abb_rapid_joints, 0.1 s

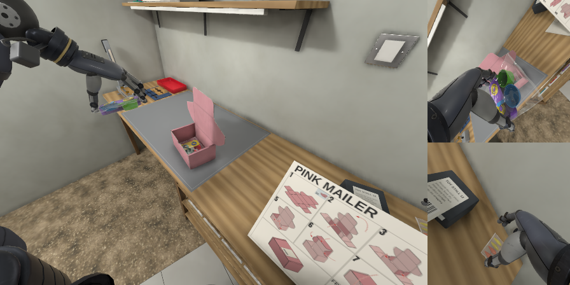R joints 19 82 -21 84 82 -51 -3, 514 -579 111, -2 -4 -100, 100 0 -2, 88, tips 15 -4 124, 24 98 125, 6 99 125, -10 40 67, -21 39 59. L joints 85 79 -45 107 103 -91 -17, 447 377 386, 13 12 -98, -71 71 0, 96, tips 15 16 122, 21 -108 123, 4 -104 126, -13 -103 122, -27 -99 105. Torso joints 633. Base. Head 16 41. Camera 131 22 592, 72 20 -66, 27 -96 0
T_ROB_R: MoveAbsJ [18.5,81.6,-20.8,84.2,81.6,-51.4,-3.2], vmax, fine, tool0;
T_ROB_R: g_MoveTo 87.9;
T_ROB_R: Set_thumb [15.0,-4.5,124.3];
T_ROB_R: Set_index [23.7,98.2,125.3];
T_ROB_R: Set_middle [6.1,98.5,124.9];
T_ROB_R: Set_ring [-10.1,39.7,66.7];
T_ROB_R: Set_little [-21.0,39.0,59.5];
T_ROB_L: MoveAbsJ [85.3,79.3,-44.6,106.7,103.1,-90.6,-16.7], vmax, fine, tool0;
T_ROB_L: g_MoveTo 96.0;
T_ROB_L: Set_thumb [14.7,15.5,121.6];
T_ROB_L: Set_index [21.1,-107.9,122.8];
T_ROB_L: Set_middle [4.1,-104.3,125.8];
T_ROB_L: Set_ring [-12.7,-102.6,122.3];
T_ROB_L: Set_little [-27.3,-99.4,104.9];
Set_torso [632.9];
Set_base [0.0,0.0,0.0];
Set_head [15.6,41.2];

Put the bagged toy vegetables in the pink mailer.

T_ROB_R: MoveAbsJ [19.4,76.9,-22.0,75.8,76.2,-49.8,2.0], vmax, fine, tool0;
T_ROB_R: g_MoveTo 87.5;
T_ROB_R: Set_thumb [15.0,-4.4,123.9];
T_ROB_R: Set_index [23.8,98.5,124.7];
T_ROB_R: Set_middle [6.1,99.1,124.9];
T_ROB_R: Set_ring [-10.4,39.8,66.3];
T_ROB_R: Set_little [-21.3,38.8,60.3];
T_ROB_L: MoveAbsJ [85.3,79.2,-44.6,106.7,103.0,-90.6,-16.6], vmax, fine, tool0;
T_ROB_L: g_MoveTo 91.4;
T_ROB_L: Set_thumb [14.6,2.5,124.6];
T_ROB_L: Set_index [21.2,-99.5,124.9];
T_ROB_L: Set_middle [4.1,-96.4,126.8];
T_ROB_L: Set_ring [-12.7,-98.6,123.3];
T_ROB_L: Set_little [-27.5,-101.0,104.6];
